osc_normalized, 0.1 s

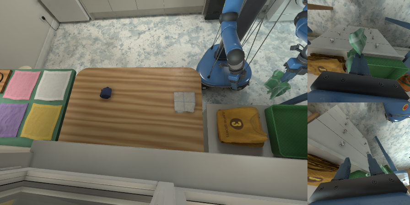R 500 -149 210, 22 38 -90, -87 50 1, 51. L 509 56 288, 26 -2 -97, 7 100 0, 3. Base. Camera 904 -535 1028, -31 -14 -94, -7 99 -12

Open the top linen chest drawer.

[0.000, 0.000, 0.000, 0.000, 0.000, 0.000, -0.08, 0.000, 0.000, 0.000, 0.000, 0.000, 0.000, 0.90, 0.000, 0.000, 0.000]
